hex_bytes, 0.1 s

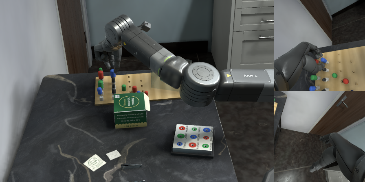R 252 559 1540, 0 100 0, -88 0 47, 96, tips 15 -12 123, 21 106 124, 4 106 125, -13 107 122, -28 104 102. L -120 718 1264, -2 100 4, 48 5 -88, 24, tips 15 -27 124, 24 -66 126, 6 -66 125, -10 -40 66, -21 -40 59. Camera 796, -3 55 84, 100 5 0

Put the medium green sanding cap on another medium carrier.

8008008008008008000008008008008008008008008008008008008008008008008248787DD7F68128E2CDB80D7E77F37F380D7F38008007F3800800800800800800
